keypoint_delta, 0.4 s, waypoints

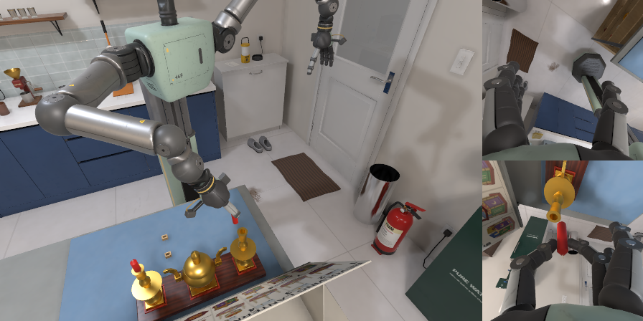R -46 595 493, 41 90 15, -61 15 78, 12, tips 0 -16 144, 23 78 145, 0 14 146, -23 79 145. L 336 388 1141, 0 100 0, -68 0 -73, 126, tips 0 76 145, 23 -74 147, 0 -74 147, -23 -74 147. Base. Camera 906, -2 63 78, 100 3 0

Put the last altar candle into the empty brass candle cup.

R519515491497501498514498481t500512496i500500500m500482492r500499501 L500501500 B500500500
